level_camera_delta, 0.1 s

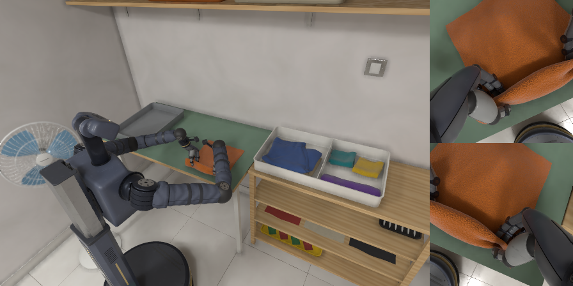R -94 1091 1171, -38 89 -25, 49 43 76, 16, tips 15 30 124, 21 62 125, 4 61 125, -13 58 122, -27 59 109. L -227 1089 1255, -6 89 -45, -48 -42 -77, 16, tips 15 -30 124, 21 -61 125, 4 -62 125, -13 -56 122, -28 -58 109. Base. Camera 1880, -6 60 80, 100 9 0

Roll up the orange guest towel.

R501498503491500506499t500500500i499500500m500500500r500499500l500501500 L502498503491500506499t500500500m500499499r500500499l500500500 B500500500
